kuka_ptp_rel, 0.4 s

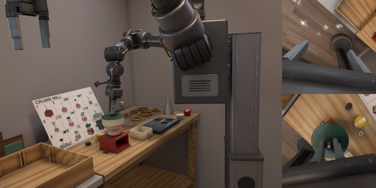R joints 99 33 -110 120 -66 -8 -42, 477 -189 198, 14 11 -98, 61 -79 0, 23. L joints -21 147 29 91 -83 51 120, 462 429 546, 0 0 -100, 0 -100 0, 110. Torso joints 818. Base. Camera 57 1052 539, 20 -96 -20, -98 -19 -6

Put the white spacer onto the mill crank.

R: PTP_REL {A1 0.30, A2 0.14, A3 0.10, A4 0.37, A5 -0.17, A6 0.20, A7 0.26}
R: GRIP(38.3)
